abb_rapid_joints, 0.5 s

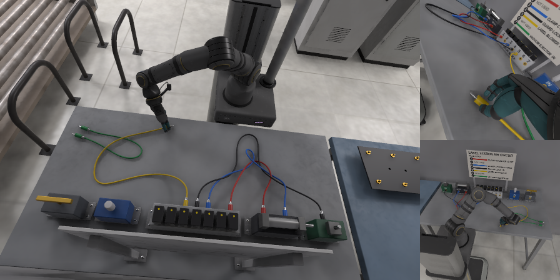R joints 34 44 -47 103 68 81 -135, 266 -316 22, -4 10 -99, 91 42 0, 18, tips 13 26 104, 20 56 105, 5 56 105. Torso joints 538. Base. Camera 805 -171 825, -52 6 -85, -7 99 11
MoveAbsJ [34.1,44.1,-47.4,103.3,67.5,80.6,-134.6], vmax, fine, tool0;
g_MoveTo 17.5;
Set_thumb [12.9,25.8,103.8];
Set_index [20.0,56.1,105.3];
Set_middle [5.3,55.7,105.0];
Set_torso [537.8];
Set_base [0.0,0.0,0.0];

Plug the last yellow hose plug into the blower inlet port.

MoveAbsJ [34.6,45.2,-46.6,103.5,68.2,79.8,-135.6], vmax, fine, tool0;
g_MoveTo 18.4;
Set_thumb [12.5,25.6,104.6];
Set_index [20.3,52.9,105.4];
Set_middle [5.5,53.9,105.1];
Set_base [-0.1,-0.2,0.0];
